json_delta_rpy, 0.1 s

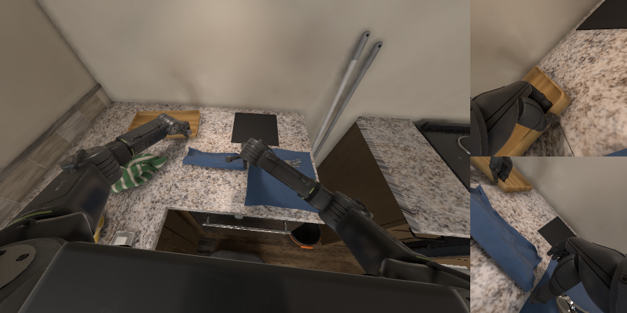R 518 6 983, 1 0 -100, 99 12 1, 71, tips 12 -3 105, 18 81 106, 3 81 106, -10 81 103, -23 81 89. L 668 311 935, 4 1 -100, -100 1 -4, 0, tips 13 -33 103, 17 -45 105, 2 -44 104, -10 -42 102, -23 -41 92. Base. Head 6 54. Camera 128 9 1542, 58 6 -81, 10 -100 0

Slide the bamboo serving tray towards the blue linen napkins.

{"left": {"position": {"x": -1.3, "y": -6.9, "z": 0.3}, "thumb": {"thumb_x": -0.6, "thumb_y": 0.0, "thumb_z": 1.4}}}
